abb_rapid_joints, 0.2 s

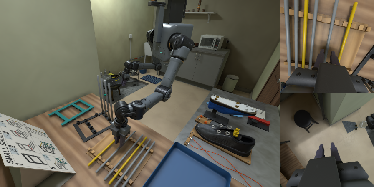R joints -22 8 -9 128 -3 -88 3, 353 -207 45, 30 0 -96, 21 -98 6, 24. L joints 24 13 33 76 -38 -96 39, 527 517 59, 12 9 -99, 61 -79 0, 23. Torso joints 482. Base. Camera 585 985 644, -29 -81 -51, -95 32 3
T_ROB_R: MoveAbsJ [-21.9,7.7,-9.3,128.0,-3.3,-88.3,2.6], vmax, fine, tool0;
T_ROB_R: g_MoveTo 24.0;
T_ROB_L: MoveAbsJ [23.9,12.6,33.5,76.1,-37.6,-95.7,39.3], vmax, fine, tool0;
T_ROB_L: g_MoveTo 23.2;
Set_torso [482.3];
Set_base [0.0,0.0,0.0];

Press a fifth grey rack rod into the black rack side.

T_ROB_R: MoveAbsJ [-21.8,7.7,-9.3,127.9,-3.3,-88.3,2.6], vmax, fine, tool0;
T_ROB_L: MoveAbsJ [24.6,12.9,33.5,74.3,-37.4,-95.6,39.0], vmax, fine, tool0;
Set_base [-0.1,0.2,0.0];
